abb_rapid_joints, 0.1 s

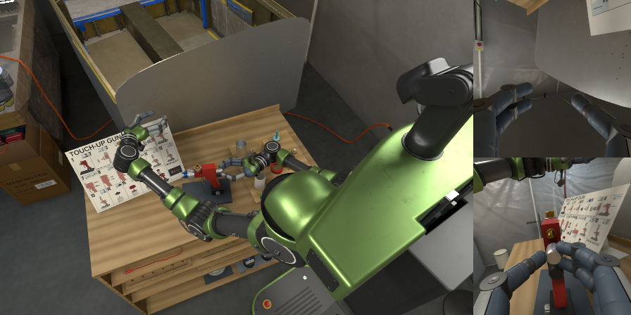R joints -15 15 69 92 -91 -5, 561 136 1051, 41 91 0, 91 -41 -4, 11, tips 0 -15 144, 12 13 146, -12 14 146. L joints 23 38 70 67 -53 -154, 792 285 1248, 42 -90 -11, 91 42 -4, 51, tips 0 34 145, 12 -33 146, -12 -34 146. Torso joints 736. Base. Camera -84 457 2066, 52 -32 -79, -53 -85 -1
T_ROB_R: MoveAbsJ [-15.2,14.7,68.9,91.5,-90.7,-5.1], vmax, fine, tool0;
T_ROB_R: g_MoveTo 11.3;
T_ROB_R: Set_thumb [0.0,-14.8,144.4];
T_ROB_R: Set_index [11.5,13.2,146.0];
T_ROB_R: Set_middle [-11.5,14.2,146.0];
T_ROB_L: MoveAbsJ [23.0,38.1,70.0,67.4,-53.1,-154.3], vmax, fine, tool0;
T_ROB_L: g_MoveTo 50.6;
T_ROB_L: Set_thumb [0.0,34.1,145.0];
T_ROB_L: Set_index [11.5,-33.3,146.3];
T_ROB_L: Set_middle [-11.5,-33.7,146.3];
Set_torso [736.0];
Set_base [0.0,0.0,0.0];

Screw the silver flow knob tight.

T_ROB_R: MoveAbsJ [-15.3,14.3,70.7,87.7,-90.3,-8.1], vmax, fine, tool0;
T_ROB_R: g_MoveTo 13.6;
T_ROB_R: Set_thumb [0.0,-16.8,144.4];
T_ROB_R: Set_index [11.5,15.2,146.0];
T_ROB_R: Set_middle [-11.5,16.2,146.0];
T_ROB_L: MoveAbsJ [23.0,38.1,70.1,67.4,-53.2,-154.3], vmax, fine, tool0;
T_ROB_L: g_MoveTo 50.5;
T_ROB_L: Set_thumb [0.0,33.8,145.0];
T_ROB_L: Set_index [11.5,-33.7,146.3];
T_ROB_L: Set_middle [-11.5,-33.4,146.4];
